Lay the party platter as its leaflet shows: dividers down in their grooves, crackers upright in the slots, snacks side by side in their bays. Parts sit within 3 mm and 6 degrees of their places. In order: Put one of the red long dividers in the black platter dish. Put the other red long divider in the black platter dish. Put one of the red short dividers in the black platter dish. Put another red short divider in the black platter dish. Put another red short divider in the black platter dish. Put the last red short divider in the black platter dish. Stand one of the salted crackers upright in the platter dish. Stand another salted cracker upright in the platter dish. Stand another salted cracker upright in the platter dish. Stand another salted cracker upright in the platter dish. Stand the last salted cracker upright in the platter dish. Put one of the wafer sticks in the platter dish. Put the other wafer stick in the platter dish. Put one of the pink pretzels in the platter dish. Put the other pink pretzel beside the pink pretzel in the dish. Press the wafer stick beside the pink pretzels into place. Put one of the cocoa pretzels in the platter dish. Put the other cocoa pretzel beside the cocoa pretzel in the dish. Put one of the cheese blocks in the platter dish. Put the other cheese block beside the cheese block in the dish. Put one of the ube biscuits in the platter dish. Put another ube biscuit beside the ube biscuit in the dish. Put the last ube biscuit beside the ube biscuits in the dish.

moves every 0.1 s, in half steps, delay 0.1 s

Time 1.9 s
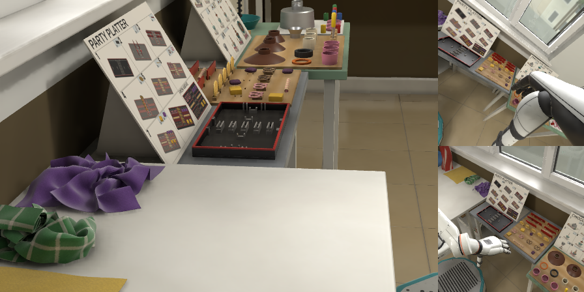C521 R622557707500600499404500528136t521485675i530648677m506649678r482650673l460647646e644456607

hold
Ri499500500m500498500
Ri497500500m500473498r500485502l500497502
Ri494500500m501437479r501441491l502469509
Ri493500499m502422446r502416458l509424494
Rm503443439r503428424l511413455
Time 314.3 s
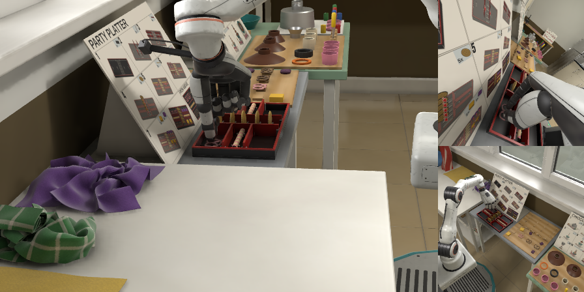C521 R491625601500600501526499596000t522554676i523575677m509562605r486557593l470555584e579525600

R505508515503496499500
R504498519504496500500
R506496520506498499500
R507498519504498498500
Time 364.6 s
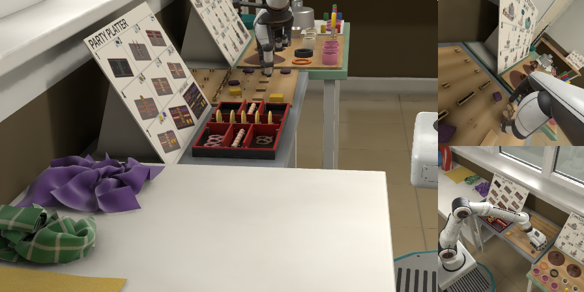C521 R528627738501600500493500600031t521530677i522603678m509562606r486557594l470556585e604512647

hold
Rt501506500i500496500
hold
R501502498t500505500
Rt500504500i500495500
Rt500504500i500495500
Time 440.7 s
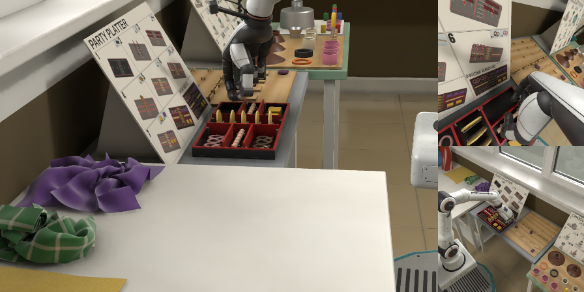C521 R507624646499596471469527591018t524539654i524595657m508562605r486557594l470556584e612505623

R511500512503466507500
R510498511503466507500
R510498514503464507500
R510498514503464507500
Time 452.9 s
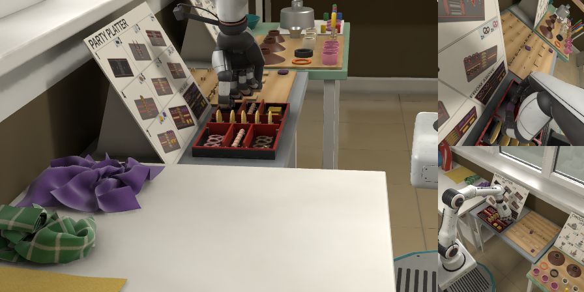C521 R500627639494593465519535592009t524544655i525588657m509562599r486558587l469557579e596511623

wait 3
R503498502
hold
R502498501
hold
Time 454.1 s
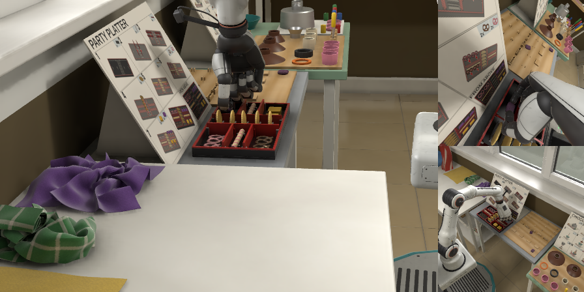C521 R499628639493594466520535592009t524544655i525588657m509562599r486558587l469557579e596511623

hold
R502502501
hold
hold
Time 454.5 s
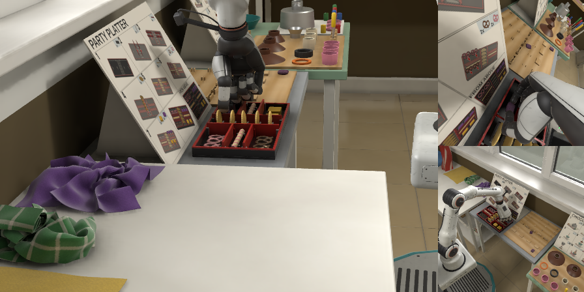C521 R499630639493594466520535592009t524544655i525588657m509562599r486558587l469557579e595512623

Rt501502499
Rt500501500i500499500
Rt500499500i500501500
Rt500498500i500502500
hold
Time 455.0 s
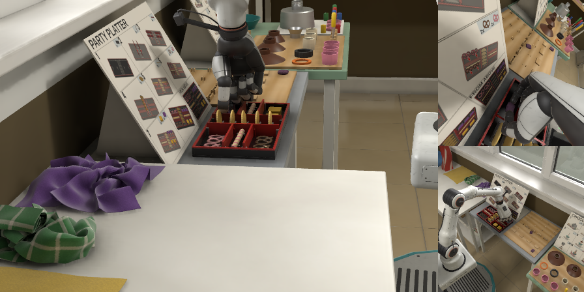C521 R499630639493594466520535592010t524543655i525588657m509562599r486558587l469557579e595512623

Ri500502500
R503496499t500501500m500500503r500500503l500500502
R503490499t500501500l501498504
R502482501m500500503r500500503
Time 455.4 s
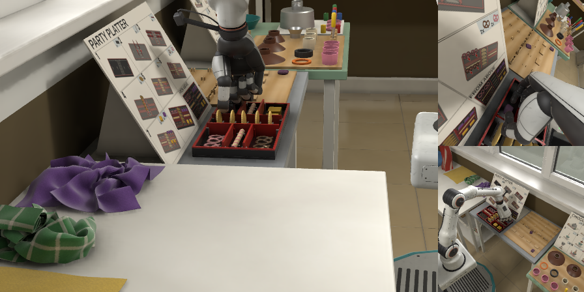C521 R499629639493594466520535592013t524542655i525590657m509562599r486558588l469557579e595512623

R502480501m500500503r500500503l501499503
R502484501m500500503r500500503l500500502
Rm500500503
hold
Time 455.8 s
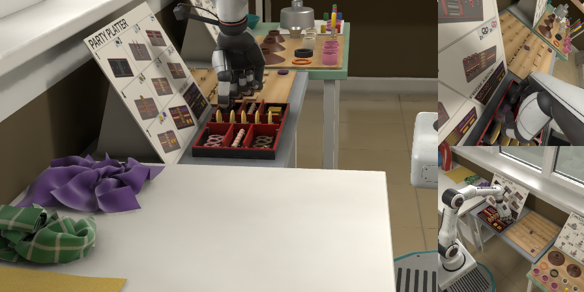C521 R499626639493594466520535592012t524543655i525591657m509561603r486557592l470555584e596511623

Rm500501501
hold
hold
R513484528503500499500t500499500i499501500
R525474557506500499500
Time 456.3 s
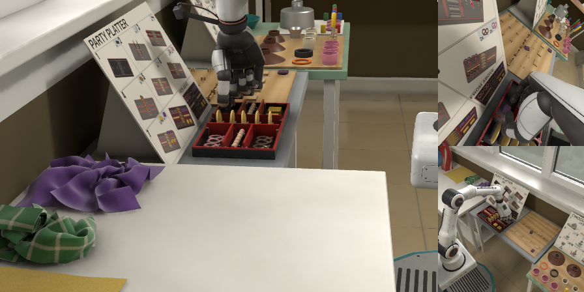C521 R499626639493594466520535592012t524543655i525591657m509562605r486557593l469555584e596511623

R537478579508500498500
R541490591509498497500
R543496596511498498500
R541498598513498499500
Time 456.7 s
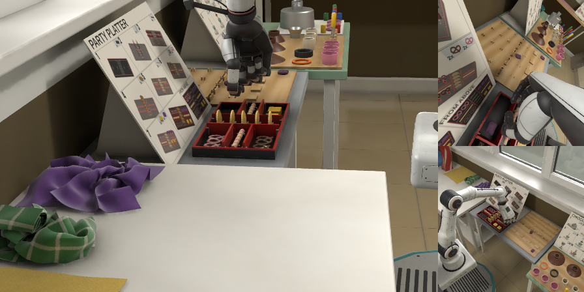C521 R506622655495595470519530593014t524542655i524592657m509562605r486557593l469555584e602509626

R543498596514500497500
R543498596512500496500
R543496596511500498500
R544498598513500499500
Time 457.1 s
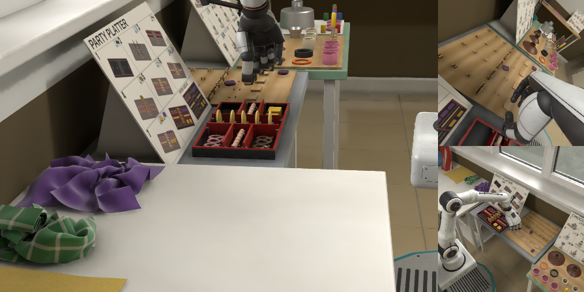C521 R515622676497597478519522596014t524542655i524592657m509562605r486557593l469555584e606508630

R543498596514498497500
R543498596514498497500
R543498596514500497500
R544500595514500497500
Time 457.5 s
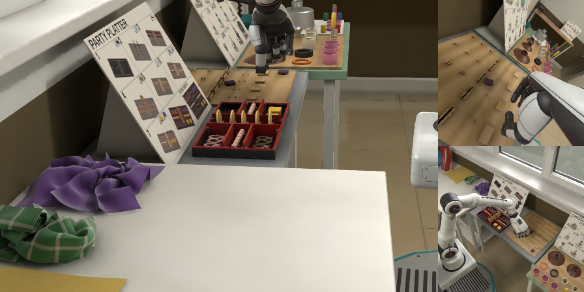C521 R525622698498599485518515597014t524542655i524592657m509562605r486557593l469555584e608507634

R543500596514500497500
R541500595514500497500
R539504591513500499500
R537510583513500499500
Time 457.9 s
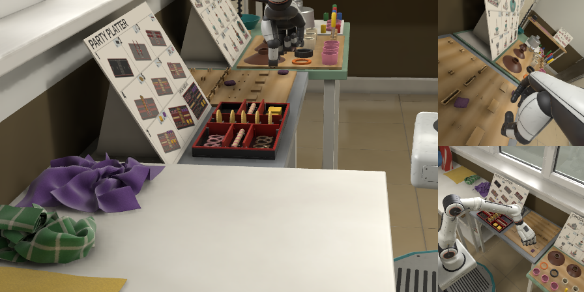C521 R534622719500600493518507598014t524542655i524592657m509562605r486557593l469555584e609508638

R530518567510500499500
R522522547507500500500
R511514524
R503504507
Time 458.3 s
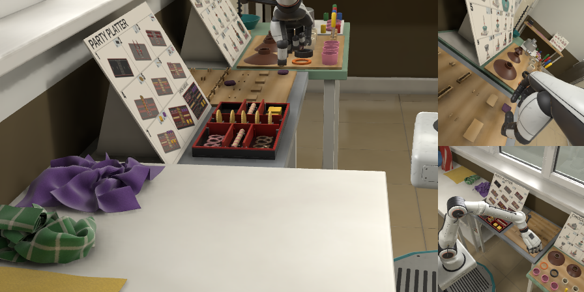C521 R541626734501600498517502598014t524542655i524592657m509562605r486557593l469555584e608510644

hold
R501498498503500499500
hold
hold
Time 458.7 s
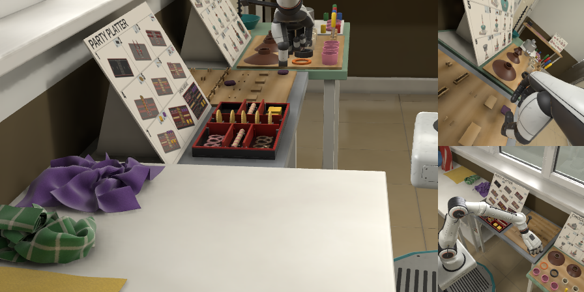C521 R541626735501600500517500599014t524542655i524592657m509562605r486557593l469555584e608510644

hold
hold
R501500498
hold
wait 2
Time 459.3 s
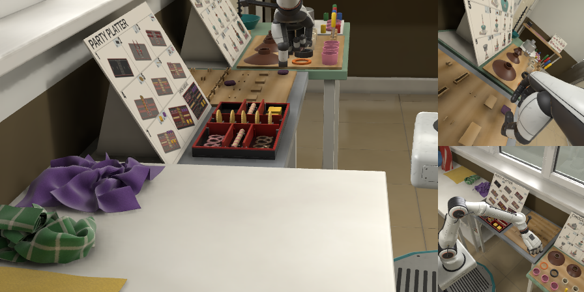C521 R541626735501600500517500599014t524542655i524592657m509562605r486557593l469555584e608510644

R501516498500504500500
R500532496500506500500
R500534496
R501522498
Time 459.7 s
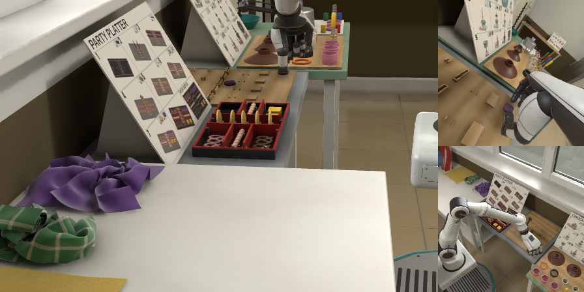C521 R541631735502600500520500598014t524542655i524592657m509562605r486557593l469555584e606511645

R501510498
hold
R501502498500500500500
hold
Rt500503500i500497500
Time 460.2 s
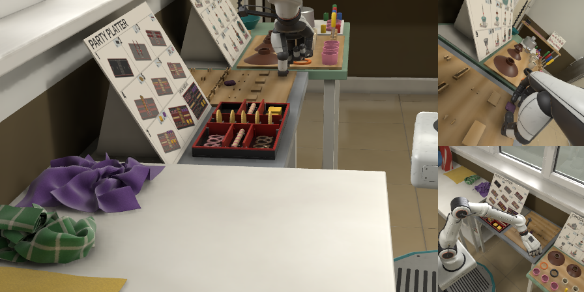C521 R541633735501600501520499598013t524542655i524591656m509562605r486557593l469555584e605511646

Rt500505500i500495500
R501500498t500505500
R501498498i500496501
Rt500498499i500499500
R500498500t500499499i500499499m500500498r500500498l501501498
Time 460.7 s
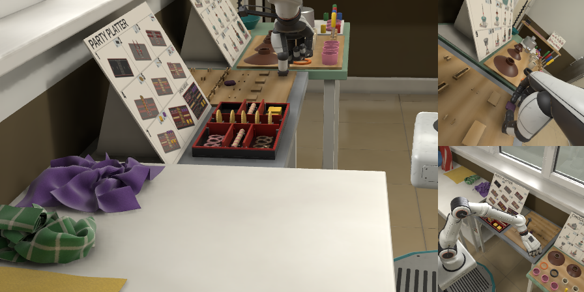C521 R541633735501600500520499598008t524546655i525588657m509562605r486557593l469555584e605511646

Rt500501499i500498499m500500496r500500496l501501497
R501496498m500500496l501501496
Rm500500496r500501497
R501494498r500501498l500500498
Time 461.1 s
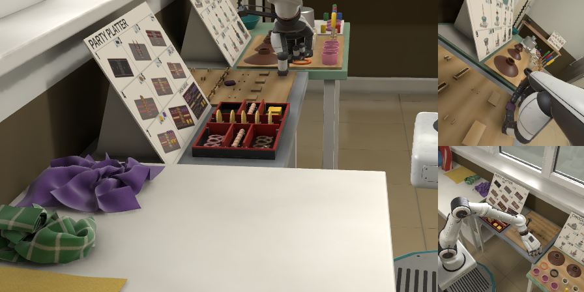C521 R541633735501600500520500598008t524545654i525587656m509562601r486557590l470556581e605511646

Ri500498499m500500498r500501498
R500496500
R501494498
R499486490
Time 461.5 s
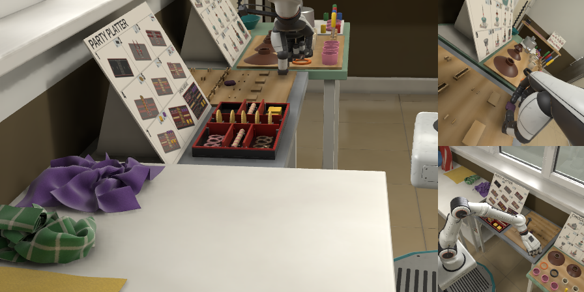C521 R541632735501600500520500598008t524545654i525587656m509562599r486558588l470556579e605511646

R497478479500498500500
R496488466500496500500
R495504463500496500500
R497514475500496500500
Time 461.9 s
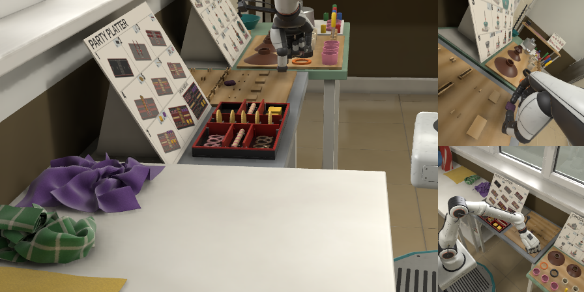C521 R540629731501600500518499598008t524545654i525587656m509562599r486558588l470556579e607510643

R499516490
R501512498
hold
hold
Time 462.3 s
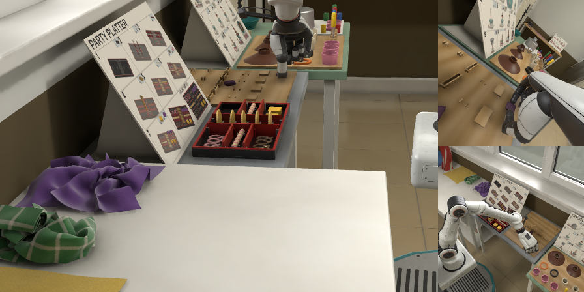C521 R539632728502600501517499599008t524545654i525587656m509562599r486558588l470556579e606510642

hold
Rt500501500i500499500
Rt500501500i500499500
Rt500499500i500501500
Rt500498500i500502500
Rt500497500i500503500
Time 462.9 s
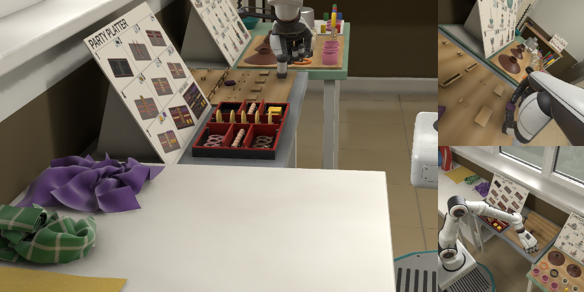C521 R539632728501600500517499599008t524545655i525588656m509562599r486558588l470556579e606510642

Rt500497500
Rt500498500i499502500m500500503r500500503l500500502
Rm500500505
Rm500500503l501499503
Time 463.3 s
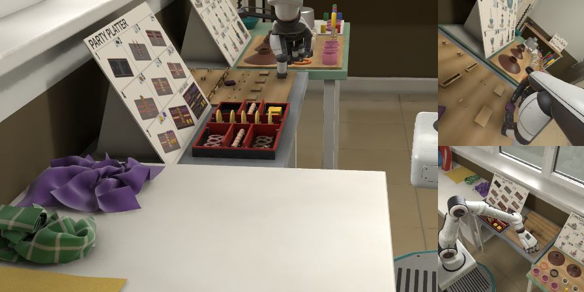C521 R539632728501600500517499599013t524542655i525591657m509562600r486558589l469556580e606510642

Rm500500503r500500503l500500502
R501492498m500500503l501500502
R501484498r500499502l500500502
R503478499r500499502
